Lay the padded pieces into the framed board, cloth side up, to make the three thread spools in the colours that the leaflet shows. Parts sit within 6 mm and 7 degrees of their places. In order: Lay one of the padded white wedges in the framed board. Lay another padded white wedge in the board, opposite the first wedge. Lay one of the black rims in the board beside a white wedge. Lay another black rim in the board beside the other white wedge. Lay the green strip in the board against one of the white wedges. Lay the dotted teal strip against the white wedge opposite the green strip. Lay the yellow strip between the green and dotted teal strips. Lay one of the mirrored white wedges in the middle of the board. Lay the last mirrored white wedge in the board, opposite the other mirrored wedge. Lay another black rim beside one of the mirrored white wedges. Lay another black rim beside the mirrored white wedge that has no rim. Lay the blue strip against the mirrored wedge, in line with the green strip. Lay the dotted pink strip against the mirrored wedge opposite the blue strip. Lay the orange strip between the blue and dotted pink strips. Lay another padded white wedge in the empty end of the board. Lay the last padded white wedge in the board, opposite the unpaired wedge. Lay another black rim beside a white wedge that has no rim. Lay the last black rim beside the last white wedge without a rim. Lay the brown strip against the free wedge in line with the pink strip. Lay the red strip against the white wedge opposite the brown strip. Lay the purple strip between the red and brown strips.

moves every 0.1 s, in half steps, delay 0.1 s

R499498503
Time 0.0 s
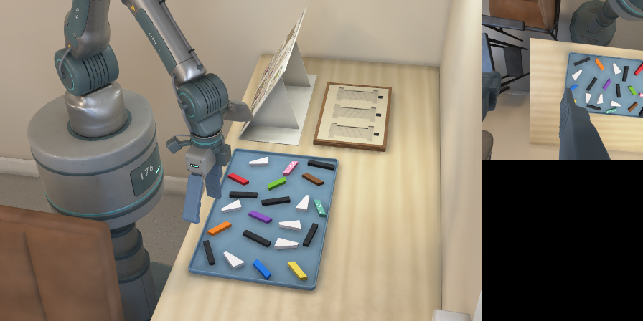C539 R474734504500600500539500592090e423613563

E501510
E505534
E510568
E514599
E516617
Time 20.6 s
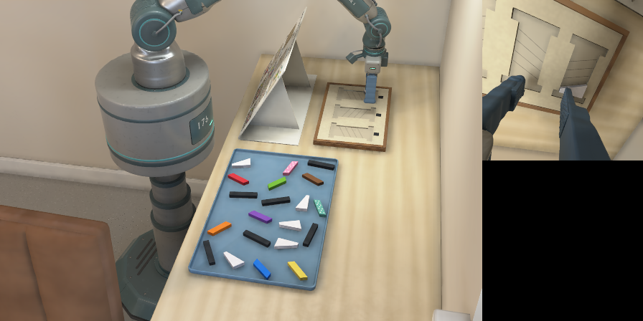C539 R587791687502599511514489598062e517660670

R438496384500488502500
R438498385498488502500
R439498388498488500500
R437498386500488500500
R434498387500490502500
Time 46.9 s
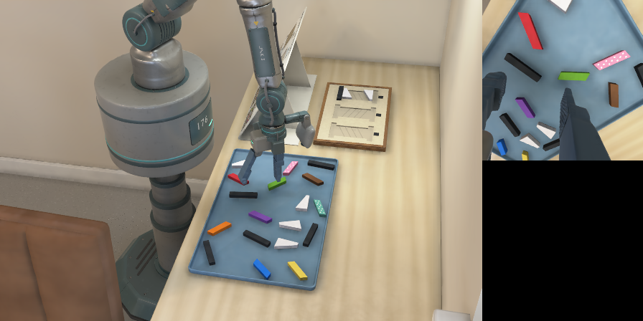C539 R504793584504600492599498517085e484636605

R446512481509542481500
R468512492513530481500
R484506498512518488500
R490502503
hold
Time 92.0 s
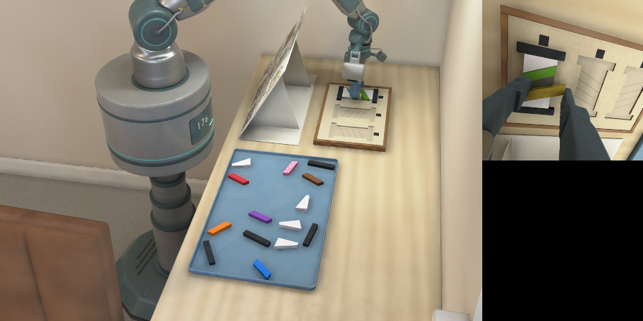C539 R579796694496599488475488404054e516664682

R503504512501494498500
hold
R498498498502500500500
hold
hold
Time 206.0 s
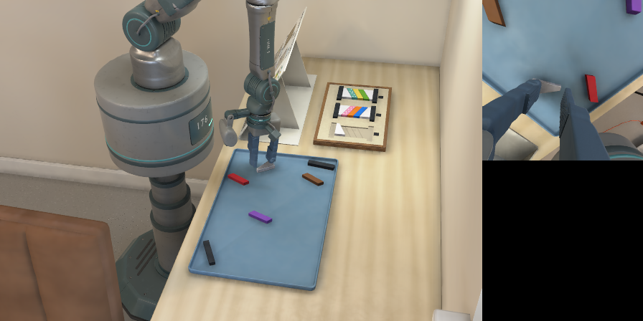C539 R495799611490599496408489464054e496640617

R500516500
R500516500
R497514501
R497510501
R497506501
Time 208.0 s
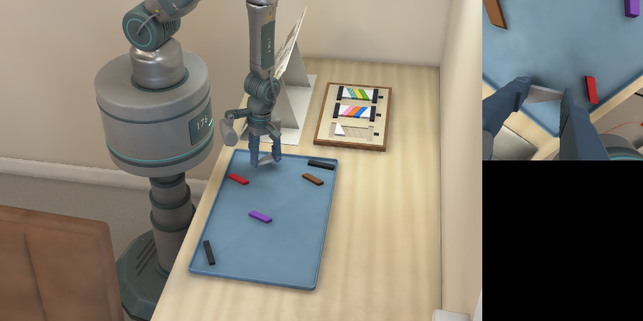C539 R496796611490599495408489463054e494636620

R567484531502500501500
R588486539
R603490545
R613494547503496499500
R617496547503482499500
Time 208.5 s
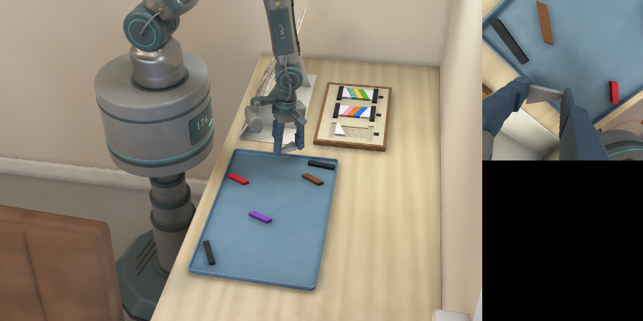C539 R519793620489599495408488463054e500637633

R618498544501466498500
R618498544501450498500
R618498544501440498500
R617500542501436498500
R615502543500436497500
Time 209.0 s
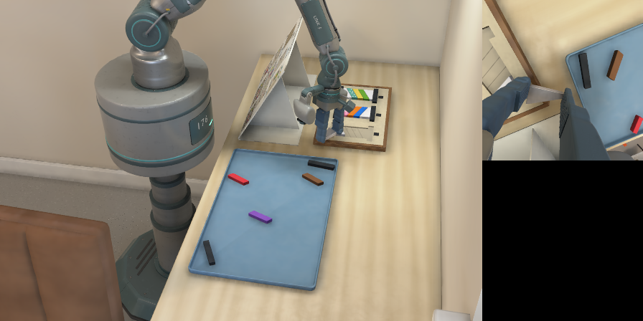C539 R551793632491599492431488429054e510647645

R613508542500436497500
R605512538501440497500
R576516526501454497500
R546514515501468497500
R518508505501484498500
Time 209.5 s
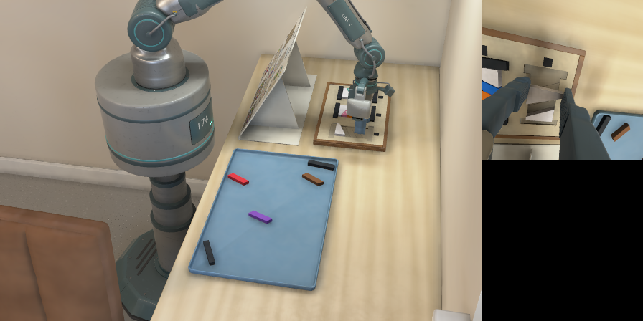C539 R577796642496599488475488404054e517659652

hold
hold
hold
hold
hold
R499496496
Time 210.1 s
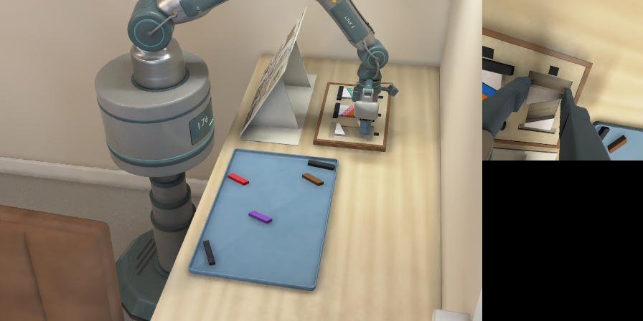C539 R579797642497599489479488403054e518660652

R499494494
hold
hold
R498498500
R498500500
R498504498
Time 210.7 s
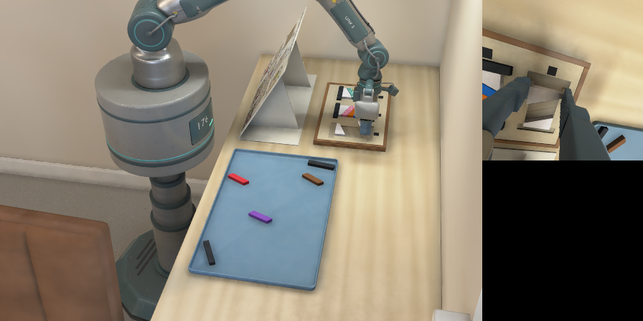C539 R579797642497599489479488403054e518660652

R498508498500498498500
R498510498
R498508498
R498508498
R498508498
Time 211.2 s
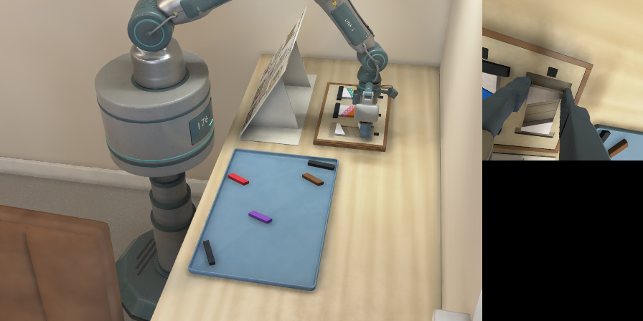C539 R579800641498599488480488403054e519662652

R498504498
R498500498
hold
hold
R498498498500500500531
hold
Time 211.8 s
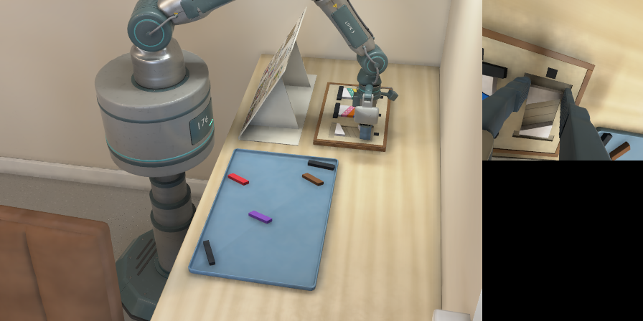C539 R579801641498599489480488403054e519663652

hold
hold
hold
R498496502
R498490500
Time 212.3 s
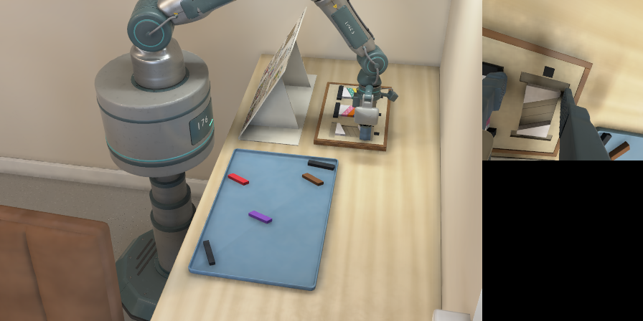C539 R579801641498599488479488403084e519663651

R498466498
R495446495500504500500
R485452489500516500500
R475470481502532500500
R461480471502552499500
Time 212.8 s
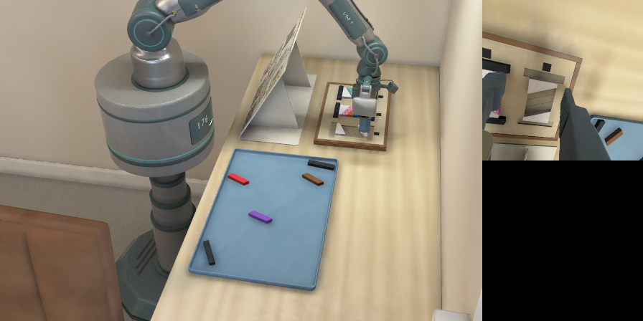C539 R577792639497599489468489406085e515655650

R448484461502568499500
R442488457502576499500
R439494454503578498500
R440496454503578497500
R439498455501578498500
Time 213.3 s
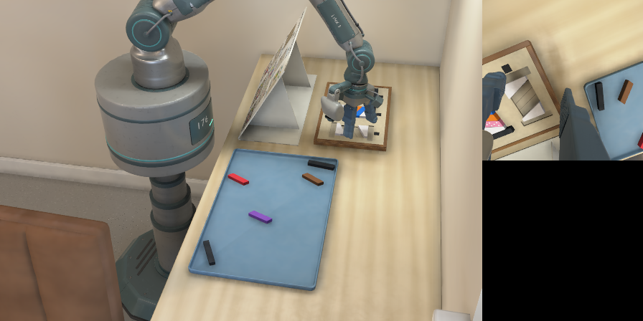C539 R562790627494600496415492448085e510648641

R439500454501578498500
R439504455501578498500
R443508457500578498500
R448512461500572498500
R461516472500556500500
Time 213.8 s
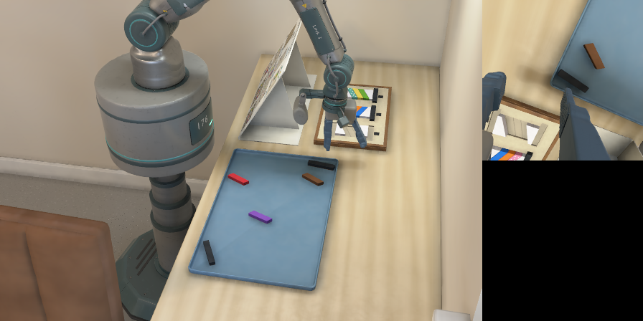C539 R547792616495600501402495518085e505644630

R474514482500536500500
R488508493500518500500
hold
R498498501
hold
hold
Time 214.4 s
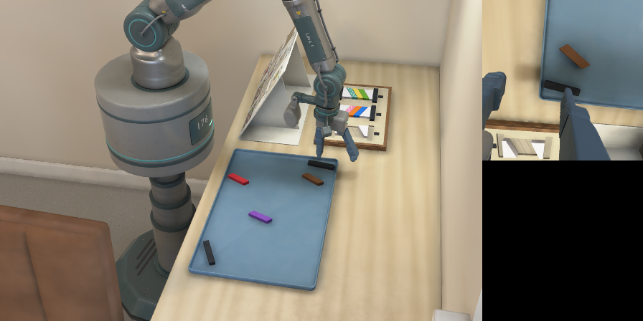C539 R544794613495600502406495535085e504645627

hold
hold
R499498503
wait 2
R498502501
R501516497
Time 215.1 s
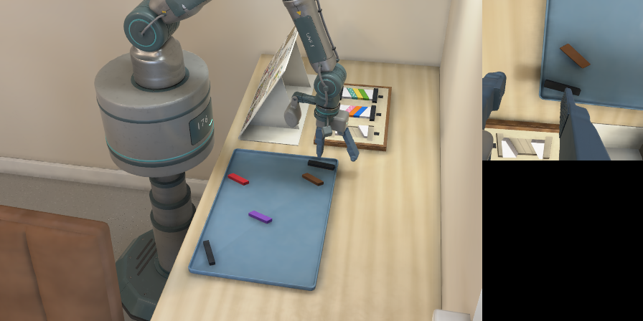C539 R544795613495600502406495535085e505645627

R503532497
R503532497
R502522499
R498514501
R496514501
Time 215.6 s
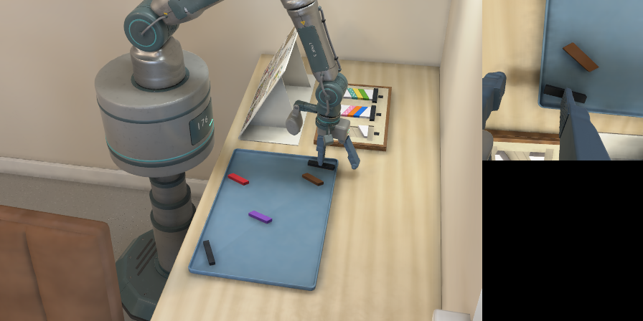C539 R545802613495600502406495535085e508651626

hold
R498506501
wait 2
R494504502
R490502502
R482502504
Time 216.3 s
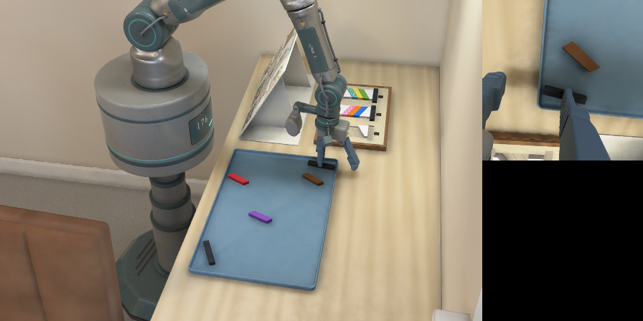C539 R545802613496600502406495535085e508651626

R472502506
R467504508
R469504507
R477504507
R481504505
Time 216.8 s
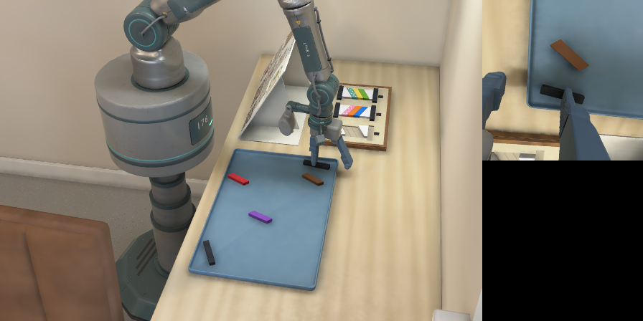C539 R539802614496600502406496535085e507649626

hold
R491500503
R493488503
R494478502
R498480501
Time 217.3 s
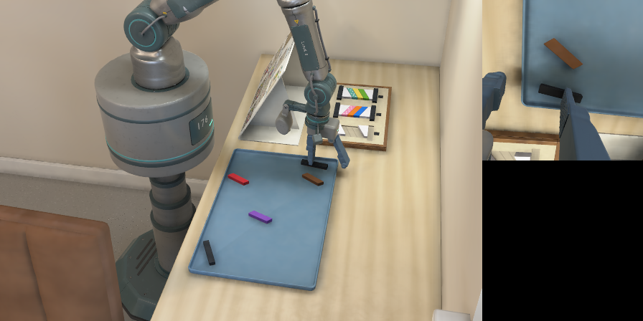C539 R538800615496600502406495535085e506647626

hold
hold
hold
R498486501
R496474501
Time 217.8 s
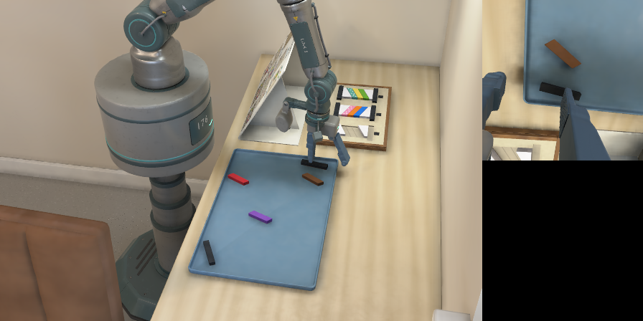C539 R538799615495600502406495535085e505646627

R490472502501500502500
R482480503502502506500
R468488506503502509500
R459496509504500511500
R461506509504500509500
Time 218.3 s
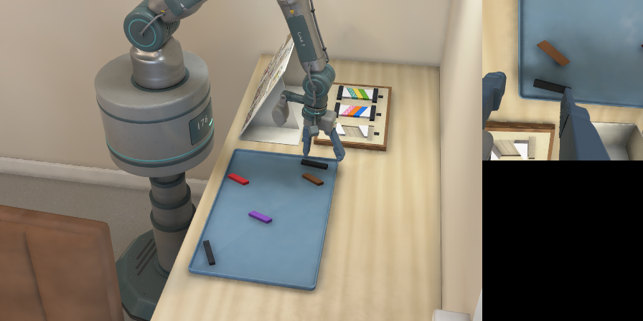C539 R532795616489599504407489535085e502642627

R472512506501502508500
R486510503
hold
hold
hold
R496514500
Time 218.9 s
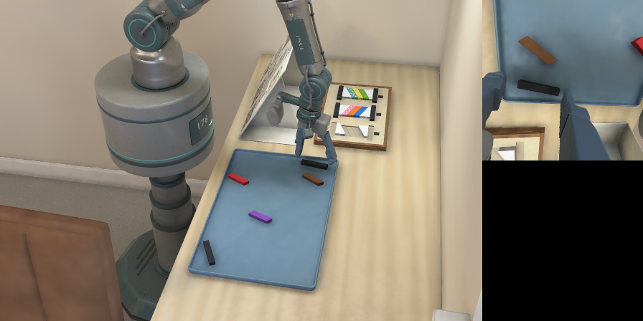C539 R528797617486599505408485536085e503644626

R496528500
R496530501
R500520500
R498514501
R498510501
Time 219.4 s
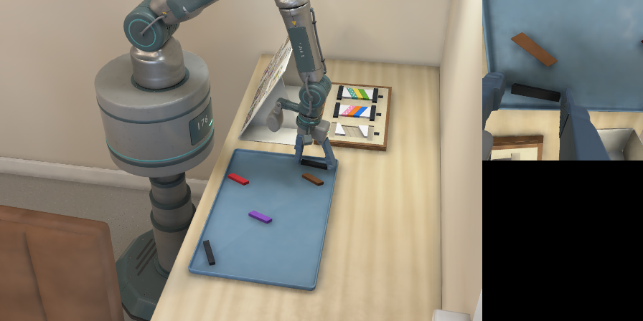C539 R528803617486599505408485536085e507649625

hold
R498500501
hold
hold
R498498501502498499489
hold
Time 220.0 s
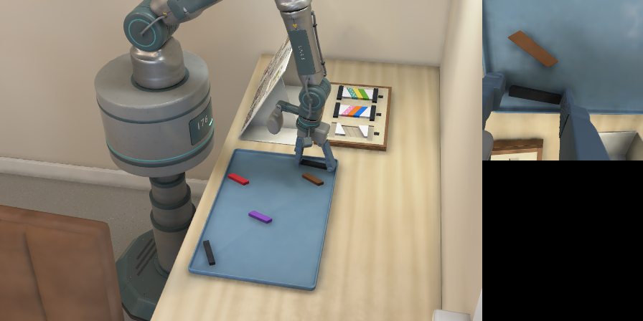C539 R528804617486599505408485536085e507650625

R498498501500500500500
hold
R498484501
R497458499500500500496
R501446504500494500500
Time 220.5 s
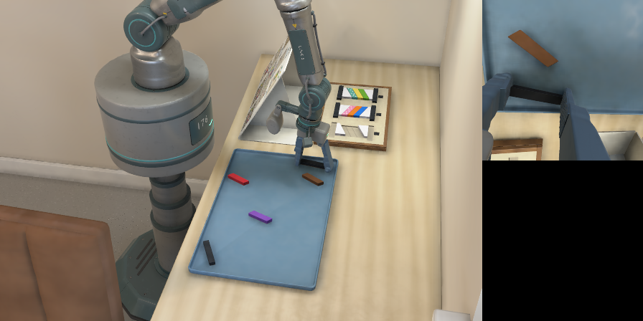C539 R528802617486599505408485535078e505647626

R506456510500480500500
R518474521500460500500
R530482530500440500500
R539486539500428500500
R542490545500422500500
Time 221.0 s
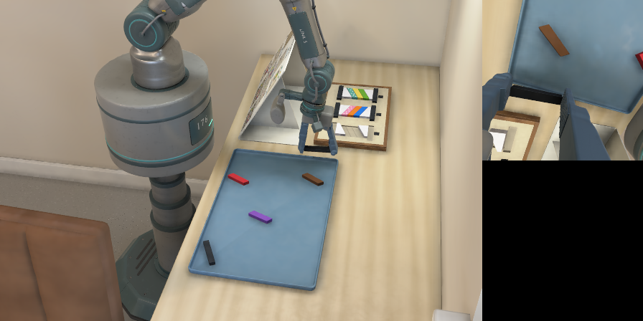C539 R533794622485599500401485501078e505642634

R543494545500422498500
R544496544500422498500
R543500544501422498500
R545502546498424499500
R544504544498424499500
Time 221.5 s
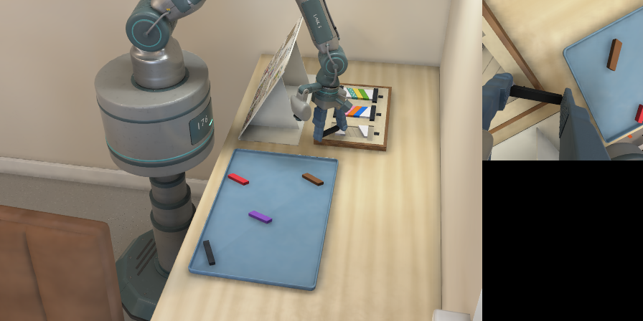C539 R545793634489599490427485434078e508645647

R543508542501424499500
R534514534502434499500
R524516524501452497500
R512514515501470497500
hold
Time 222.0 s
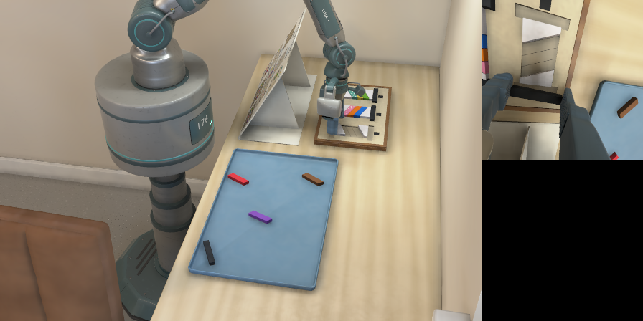C539 R555797643497599485475485404078e512649654

R500498500500498500500
hold
hold
hold
R498498500500498500500
R499500502
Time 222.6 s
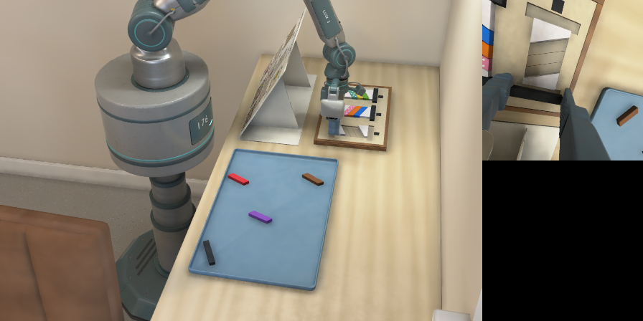C539 R555797644497599485478485404078e512649655

R498502502500498500500
R498504500
R498506498
R498508498
R498510498
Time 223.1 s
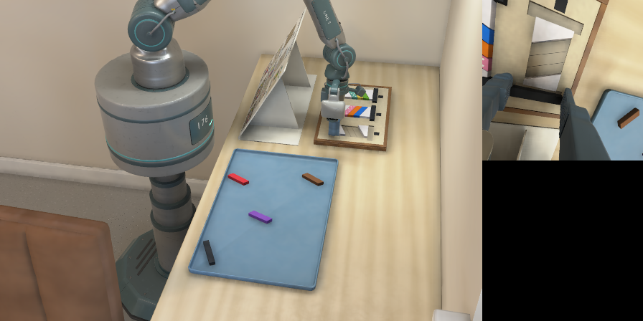C539 R556799644497599485479485403078e513650655

R500508498
R500504498
R498502498
R498500498
hold
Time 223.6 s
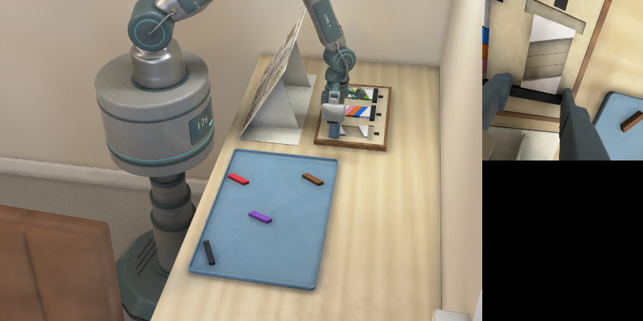C539 R556801644497599485479485403078e514652654

hold
R498498500500500500510
R498498500500500500507
hold
R498498498
R497484497
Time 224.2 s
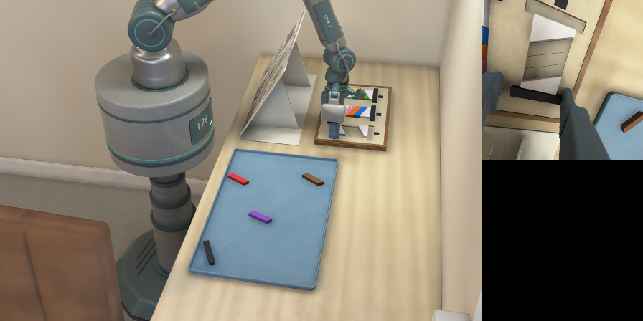C539 R556801644497599485480485403085e514652654

R496456493
R489446486500506498500
R479458478500516500500
R466474459500530500500
R447482434502546499500
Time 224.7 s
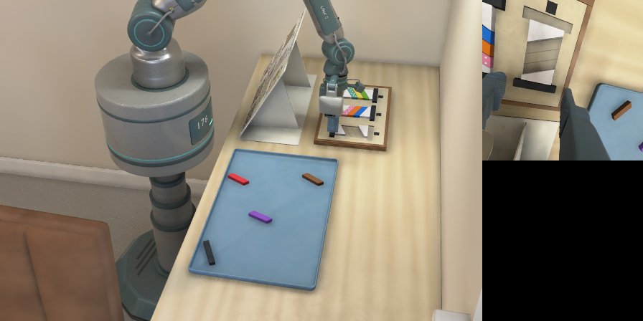C539 R553792640496599486472485405085e508644651

R429486416502558499500
R424490410502560499500
R425494410502560499500
R425498409502560499500
R422498408500560500500
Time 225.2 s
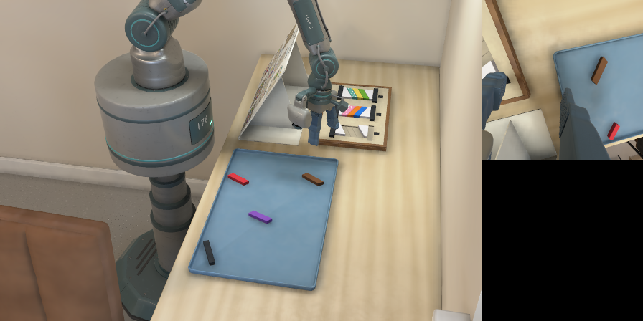C539 R535790618492599492427488433085e501638632

R423498408500560500500
R425498409500560500500
R424498409500558500500
R426498410499558497500
R427498409499560498500
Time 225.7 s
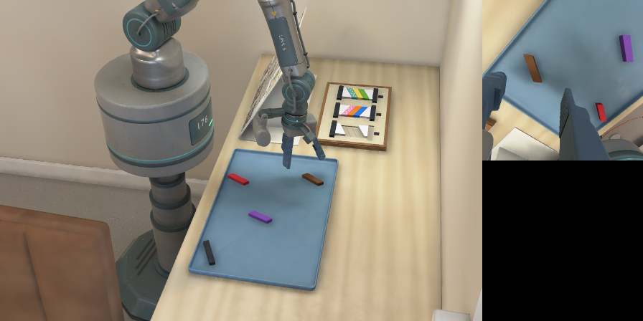C539 R515790593490599499402490482085e489637612

R426498410498560500500
R426498410498560500500
R426498410498560498500
R426498408498558498500
R428498409498558501500
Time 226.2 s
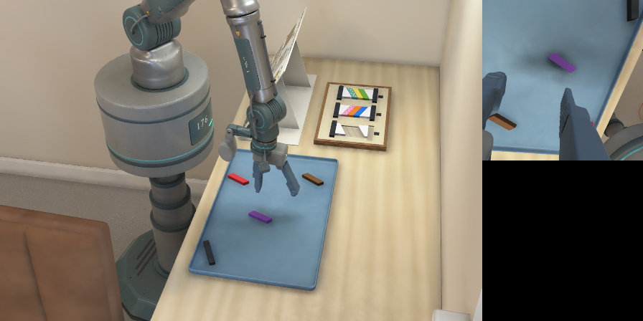C539 R494790568493600503408492538085e473638593

R428498410498560501500
R428498411497560499500
R427500409496558498500
R429504410497558500500
R432508412497560500500
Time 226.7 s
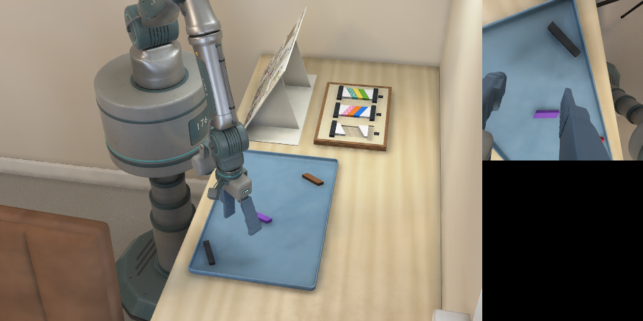C539 R475791543497600506442494581085e457642580

R444514427497552501500
R460516450496536500500
R477512475497520501500
R492504491498508501500
hold
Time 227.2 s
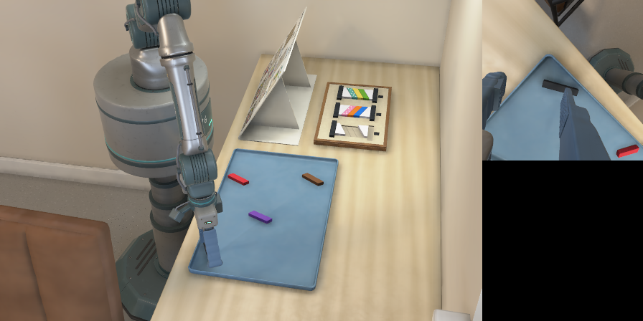C539 R463794528499600505475494597085e450648573

hold
hold
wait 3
R501496504
hold
hold
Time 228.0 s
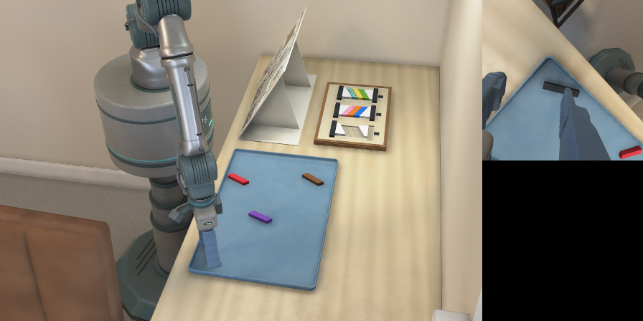C539 R464795529499600505474495597085e450648573

hold
R498516499
R498534499
R500534500
R499520502
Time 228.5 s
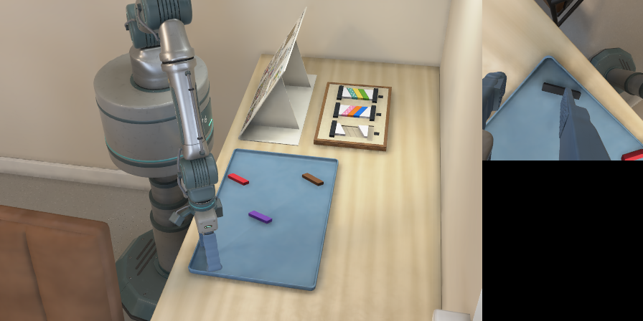C539 R464800528499600505474495596085e451652571

R499514502
R499514504
R499508502
hold
hold
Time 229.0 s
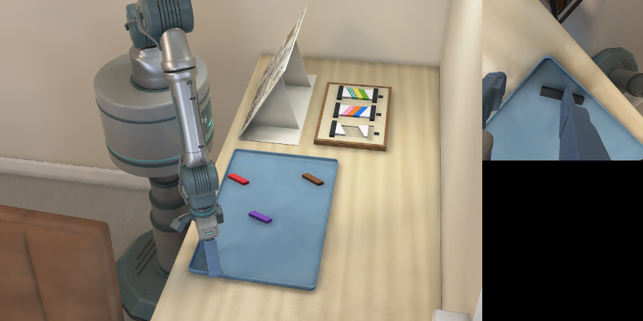C539 R464802528499600505474495597085e451654570

R502504501
R507502498
R511502497
R513502497
R509502498
R504498499
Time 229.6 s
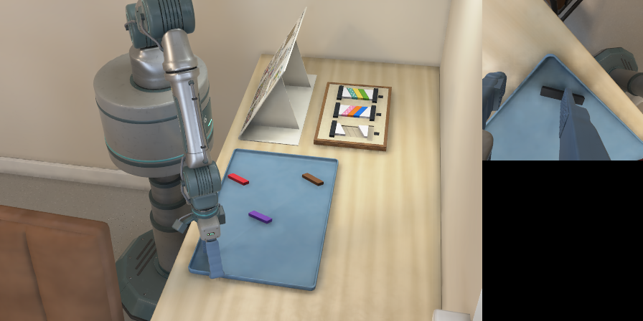C539 R465802527498600505474495597085e452655570

R504488501
R501478502
R499478504
hold
hold
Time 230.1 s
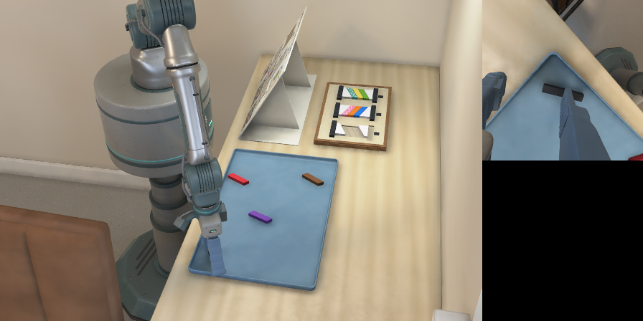C539 R466799527499600505474495597085e452652571

hold
R499486502
R499474504
R499472512502500501500
R498478522506500502500
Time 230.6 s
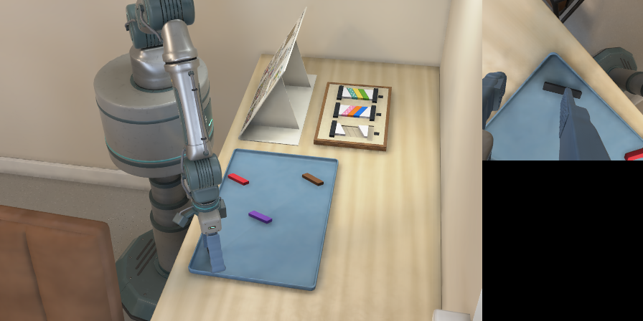C539 R466796528499600505474495597085e452649573

R496486538510500503500
R495494548512500503500
R496506545512500503500
R498514531508500502500
R497510518
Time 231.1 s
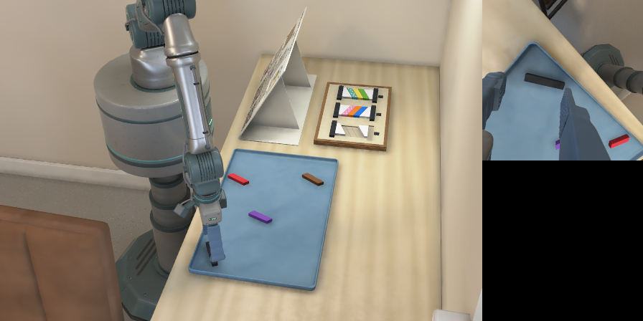C539 R465796538496599514475486596085e453648574

hold
hold
hold
R499514502
R499530504
